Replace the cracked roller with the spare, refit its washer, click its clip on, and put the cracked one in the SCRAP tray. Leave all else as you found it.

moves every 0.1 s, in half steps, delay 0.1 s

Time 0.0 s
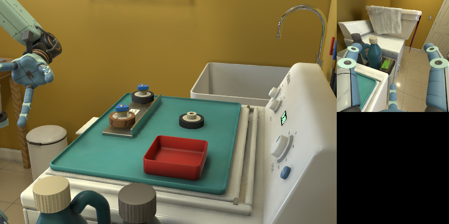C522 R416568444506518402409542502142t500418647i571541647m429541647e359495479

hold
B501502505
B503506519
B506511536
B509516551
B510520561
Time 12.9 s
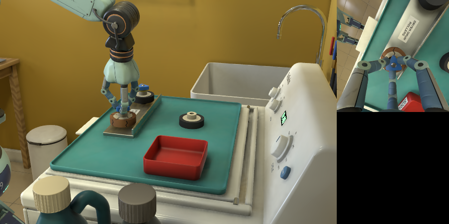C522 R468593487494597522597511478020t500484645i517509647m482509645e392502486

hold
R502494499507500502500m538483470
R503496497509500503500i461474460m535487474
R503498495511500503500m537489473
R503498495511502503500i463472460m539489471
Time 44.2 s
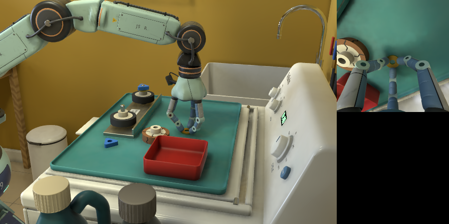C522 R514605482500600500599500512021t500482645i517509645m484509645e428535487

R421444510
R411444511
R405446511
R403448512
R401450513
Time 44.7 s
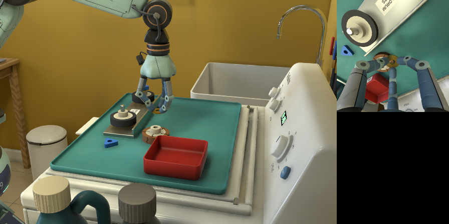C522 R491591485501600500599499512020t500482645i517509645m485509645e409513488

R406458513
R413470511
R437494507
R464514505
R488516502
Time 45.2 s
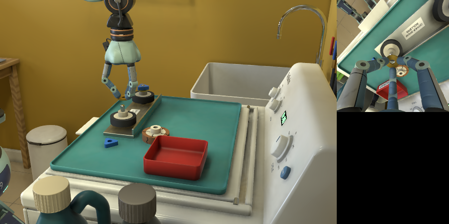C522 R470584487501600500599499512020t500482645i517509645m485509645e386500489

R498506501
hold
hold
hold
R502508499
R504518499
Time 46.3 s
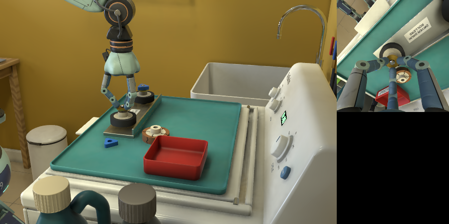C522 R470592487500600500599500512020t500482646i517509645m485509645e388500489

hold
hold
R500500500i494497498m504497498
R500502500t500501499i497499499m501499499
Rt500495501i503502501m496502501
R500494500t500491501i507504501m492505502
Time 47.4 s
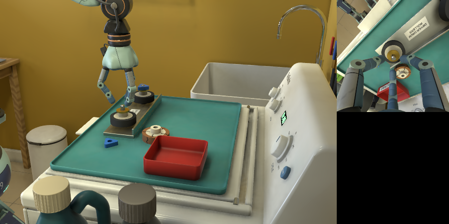C522 R469586485504600499599496512038t500472646i523514647m477513647e383498489

R457526430492500467500
R457542432490500468500
R462546441491500471500
R474540458493500479500
R486532475496500489500
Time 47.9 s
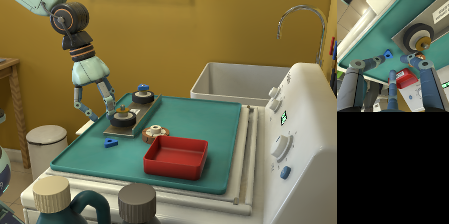C522 R459592468532595492594470514038t500472646i524514647m477514647e364493490

R494520489
hold
hold
hold
hold
R504504501502502506500t500501500i497498499m503498499
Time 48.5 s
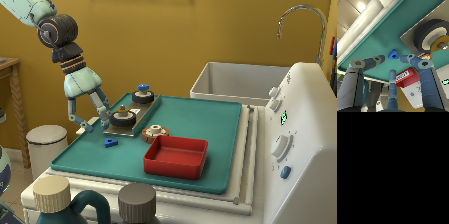C522 R457597464536593491593465514039t500472646i524514647m477514647e363493490

R508510499504502511500t500506499i492495497m508495497
R513514496506502519500t500502500i497498499m503498499
R515518495508504525500t500506498i492495497m508495497
R517520495509506527500t500499501i503502502m497502502
R518522496507506527500
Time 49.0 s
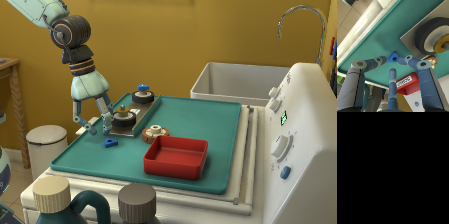C522 R459600464523597494597477511027t500476646i518510645m482510645e372495488

R518524496506506525500i505503502m495503502
R514524498507504521500t500504500i497498500m503498500
R510522497505502515500t500505500
R506518498503502510500t500505500
R502510499t500505500i496498500m504498500
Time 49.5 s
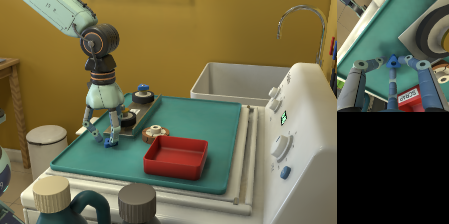C522 R462606463502600499600498506026t500478647i518510646m482510646e388501483

Rt500505500i500501500m500501500
Rt500502499i497499499m503499499
Rt500506497i490494495m510494495
Rt500510494i484490491m516490491
Rt500511494i483491491m517490491
R500498500m516492491
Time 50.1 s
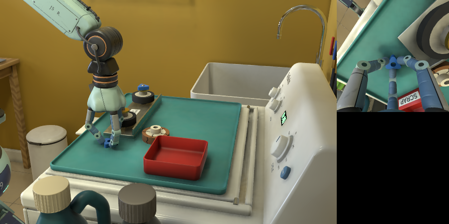C522 R463607463500600500600500505021t500482646i517509646m484509646e390502483

R500478500
R501454502
R503430510
R507416523
R516426551
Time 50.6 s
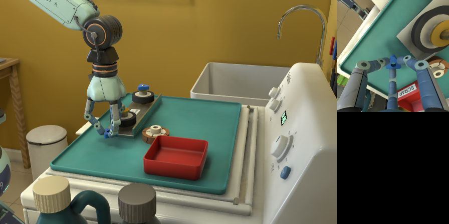C522 R463598464500600499600500505020t500483645i517509646m484509646e386500484

R522446577
R525464586
R522480581
R515500560
R510512537
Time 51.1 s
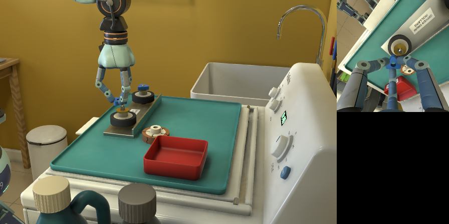C522 R468584483500600499600500505020t500483645i517509646m484509646e384499488

R505510515
R501504504
Ri483493491m517493491
hold
hold
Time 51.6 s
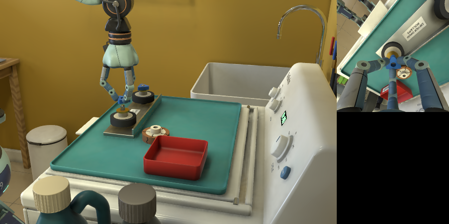C522 R469586488500600500600500505020t500483645i517509646m484509646e386499489

R501510497
R501518497
R499522498
R497522499
R498520501
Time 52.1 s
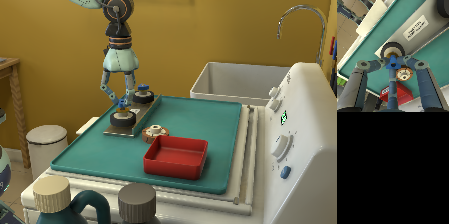C522 R469589487501600500600499505020t500484645i516509646m484510646e386500489

R500520500t500507497i483493492
R500518500
Rt500508497i485490492m516489491
hold
hold
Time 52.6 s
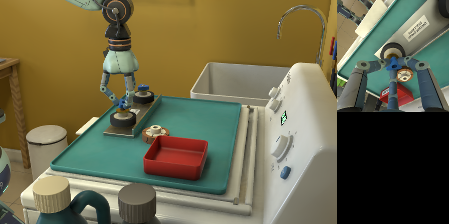C522 R469590487501600500600499505019t500486643i516510645m483511646e387500489

R500506500
R500496500
R499490498
R497490499t500510496i485493493m516491492
R496492501
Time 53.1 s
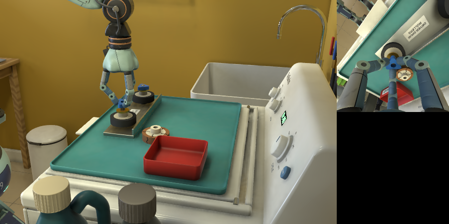C522 R469588487500600500600500505020t500484645i516508645m483509646e386500489

hold
R500500500
hold
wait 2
R499500503493500492500
R497500505486500483500
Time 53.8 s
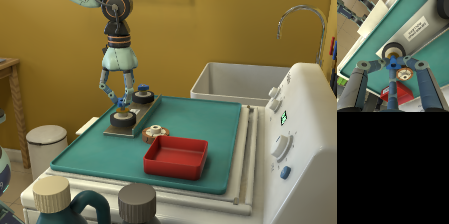C522 R468588487500600500600500505020t500484645i516509645m483510646e386499489

R495500506490500488500
R498502501t500511495
R502506499
R500508500
R498510501
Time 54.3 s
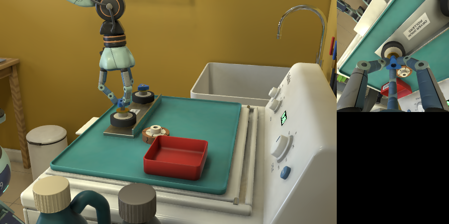C522 R468589488508599493600493505020t500484645i516509645m483510646e382498490

R500510500
R500510500
R500510500
hold
hold
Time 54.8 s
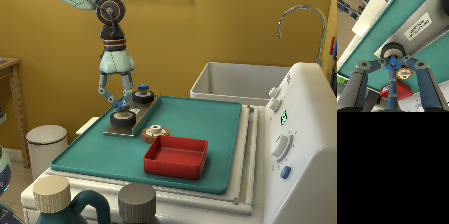C522 R468591488508599493600493505020t500484645i516509646m483510646e382498490

hold
R500502500t500506497i492496497m508495497
Rt500499500i499500500m501500500
Rt500498500i502501500m498501500
R500498500500498500500t500496500i503502500m497502500
R502494499503492503500
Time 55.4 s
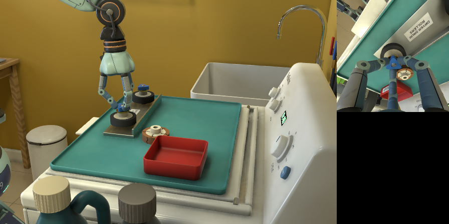C522 R468592488508599493600493505023t500482645i518510646m482511647e383498490

R503490497507486508500i502501500m498501500
R505490496508482512500t500497501
R506490498508480512500i500501500m501499499
R504486499504474507500t500503500i493497498m508495497
R499484498501462502500t500503501i497498501m504497500
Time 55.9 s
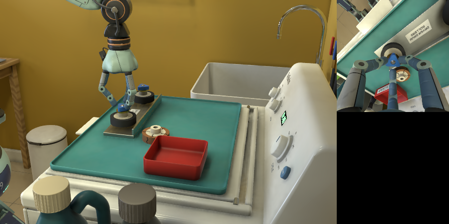C522 R469589488501600499598499518030t500478646i520511646m479512647e386499489

R499488498500438500500t500503501i497498501m503498501
R500496500500416500500t500502499i498498499m502499499
R500500500500404500500t500511495i487492493m513493493
R500502500500408500500t500500501i499500500m500500501
R500510500500442500500t500497502i503502502
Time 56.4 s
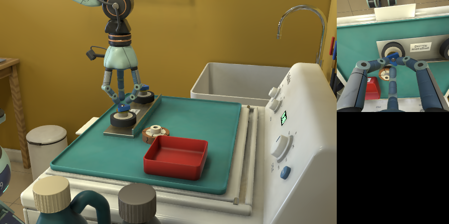C522 R469587487500600500568500573014t500485645i513507644m487507644e386499489

R500518500
R500520500
R500518500500500500500m499501500
R500522500
R500528500
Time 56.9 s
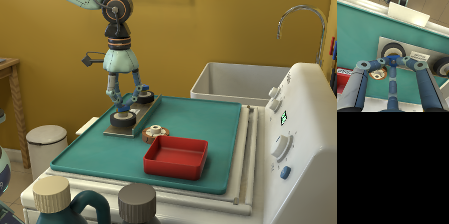C522 R469589487501600500547500588018t500482646i515509646m485509646e386500489

R500534500i501501502
R500538500t500503499i496498499m504497499
Rt500510496i488493494m513492494
Rt500517492i479488488m521487487
Ri480488488
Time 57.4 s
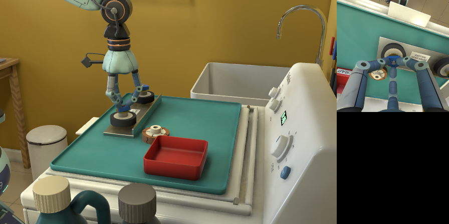C522 R469590487502600500547500588016t500484644i514509644m487508645e386500489

Rt500506497i485491492m513493492
R499526498
R499510498t500499500i494496497m507496497
R501488496t500490504i505503503m495503503
R506460492499500496500t500483506i513507505m487508505
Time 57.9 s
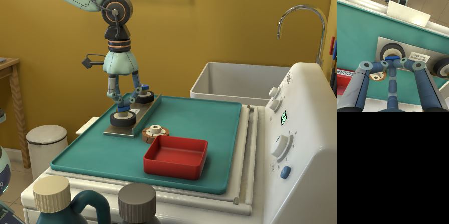C522 R469591488501600500547500588001t500493641i508505641m492504641e387500489

R512440486498500488500t500484505i514508505m486509505
R524460476498500480500i510506503m490506503
R534494468495502472500
R537516465494502468500
R535524466494500468500
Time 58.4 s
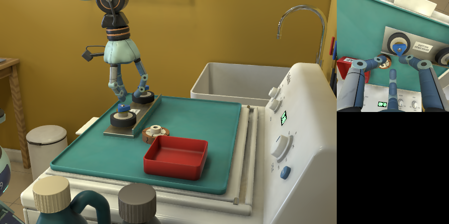C522 R474583482515599498547495588033t500475646i521512646m479512646e382498488

R532526469494500468500
R529528472495500472500
R521528479498500480500
R512524486498500486500
R506512494
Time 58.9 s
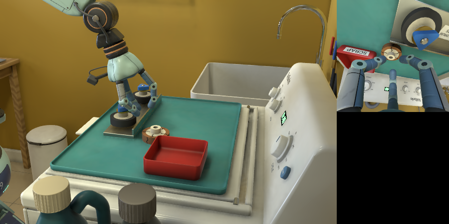C522 R483589474539592494545486588034t500475646i522513646m479512646e380497488

hold
R500500500
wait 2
R506504500502500508500
R512508498503500516500
R520510496503500522500
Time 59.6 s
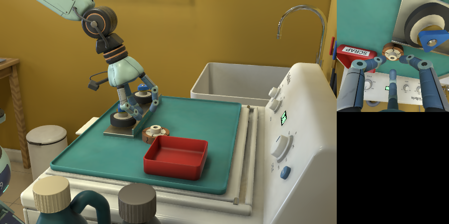C522 R484591474540591494545486588034t500475646i522513646m479512646e381498487

R522512497505500528500
R526516496506500532500
R528518495505500534500
R524524497503500530500
R520530498504500526500t500505500i496498500m504498500
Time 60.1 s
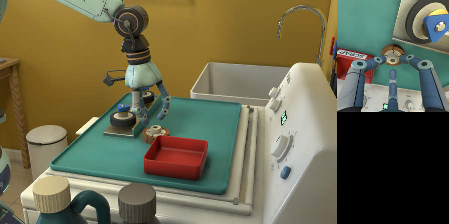C522 R490595473514599498547495588034t500475646i522513646m479512646e399506485

R514530498503500516500
R508528498501500510500t500505500i496498500m504497500
R502516499t500505500i496497500m504497500
Rt500505500i500499500m502499500
R500502500t500503499i496498498m504498498
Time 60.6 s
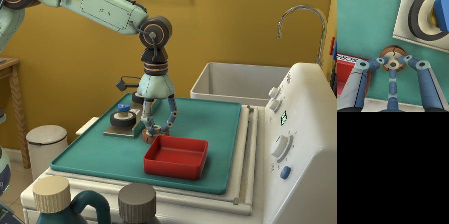C522 R493602472500600500547501588025t500480647i519511647m482510647e410515483

Rt500507496i489495495m510495495
Rt500512493i484491491m515491491
Rt500510495i486492493m513492493
R500496500t500508497i489494495m510494495
R500476500t500507497
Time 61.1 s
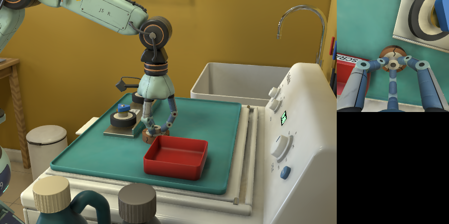C522 R493602472500600500547500588022t500482646i517510646m484509646e410515483

R502452499
R502426493
R505412482t500509496i489493495m511494495
R516430451t500510495i487492493m513493493
R526462418t500511495i485491493m515492493
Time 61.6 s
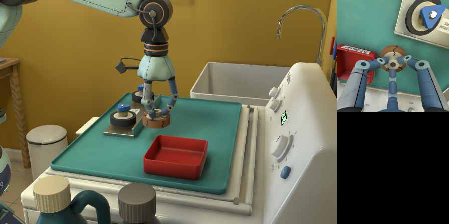C522 R493587471500600500548500588022t500481646i517510646m484509646e408513483

R533486399t500512495i484491492m515492492
R532502397
R528514405i485491492
R524526419
R517532446
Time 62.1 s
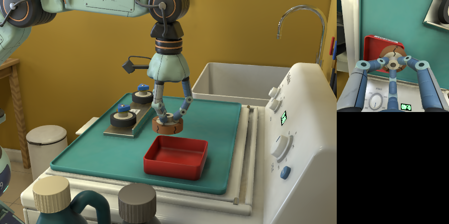C522 R501583446500600500547500588022t500482646i517510646m484509646e419526472

R508532472
R503518491
hold
hold
hold
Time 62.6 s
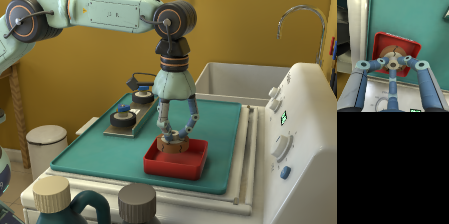C522 R504589438500600500547500588022t500482646i517510646m484509646e422532468

hold
R500516500
R500532500
R498540501
R498540501
R500532500
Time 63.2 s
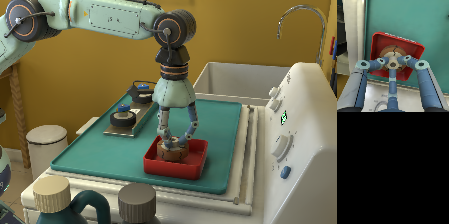C522 R504595438500600500547501588022t500482646i517510646m484509646e422532468

R500522500
R500512500
hold
hold
R500498500502500499500
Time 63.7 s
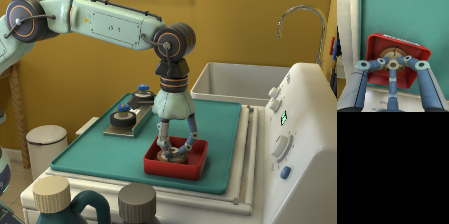C522 R504600438500600499547501588022t500482646i517510646m484509646e423532468

hold
hold
R500502500t500509496i489493494m512494494
R500504500t500503498i496497498m504498498
R500500500t500499500i501501500m499500500
